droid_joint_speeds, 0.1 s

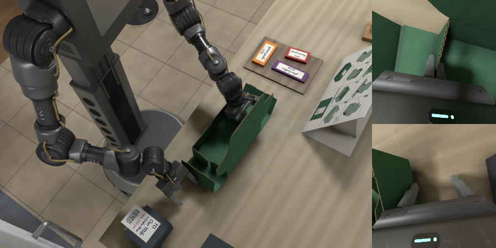R joints -6 22 -17 98 -10 -56 49, 453 -295 36, 51 -1 -86, -21 -97 -11, 82. L joints 17 1 -38 70 1 -61 28, 537 62 18, 41 -7 -91, -17 -99 0, 2. Torso joints 945. Base. Camera 713 -602 1265, -27 39 -88, 89 44 -8

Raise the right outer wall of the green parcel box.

[-0.15, -0.14, 0.25, 0.11, -0.31, 0.57, 0.38, 0.36, 0.00, 0.00, -0.02, 0.00, 0.02, -0.01, 0.00, 1.00, 0.000, 0.000, 0.000, 0.00]
